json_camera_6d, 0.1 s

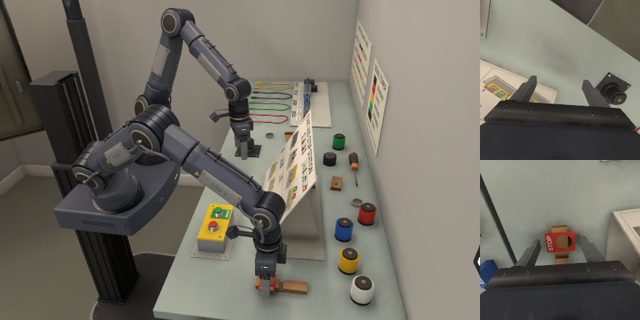R 71 303 925, 4 85 53, 18 -52 83, 76. L 3 -37 1303, 5 85 52, -23 -50 84, 88. Base. Camera 769, -4 -85 -52
{"right": {"position": [0.071, 0.303, 0.925], "rotation": [-0.983, -0.059, 0.171, 0.176, -0.524, 0.833], "gripper": 0.076}, "left": {"position": [0.003, -0.037, 1.303], "rotation": [-0.971, 0.160, -0.177, -0.234, -0.497, 0.836], "gripper": 0.088}, "base": [0.000, 0.000, 0.000]}

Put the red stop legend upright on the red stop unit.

{"right": {"position": [0.071, 0.303, 0.925], "rotation": [-0.983, -0.058, 0.172, 0.176, -0.523, 0.834], "gripper": 0.052}, "left": {"position": [0.003, -0.037, 1.303], "rotation": [-0.971, 0.160, -0.177, -0.234, -0.497, 0.836], "gripper": 0.088}, "base": [0.000, 0.000, 0.000]}
